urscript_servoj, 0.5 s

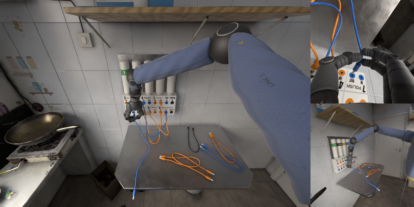R joints 114 -3 -119 86 -51 21 60, 787 255 235, 8 17 -98, -55 83 9, 0, tips 0 -12 160, 15 7 161, -15 7 160. Torso joints 714. Base. Head 7 31. Camera 147 10 773, 85 11 -52, 13 -99 0
servoj([1.9842, -0.0480, -2.0776, 1.4965, -0.8937, 0.3597, 1.0423])
rq_move(255)
set_thumb([0.000, -0.012, 0.160])
set_index([0.015, 0.007, 0.161])
set_middle([-0.015, 0.007, 0.160])
set_torso([0.714])
set_base([0.000, 0.000, 0.0000])
set_head([0.1303, 0.5367])

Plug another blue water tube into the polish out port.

servoj([1.9219, -0.1120, -2.1123, 1.3342, -0.8836, 0.3843, 0.9675])
set_thumb([0.000, -0.007, 0.156])
set_index([0.015, 0.002, 0.158])
set_middle([-0.015, 0.004, 0.159])
set_base([0.000, 0.000, -0.0001])
set_head([0.1290, 0.5379])
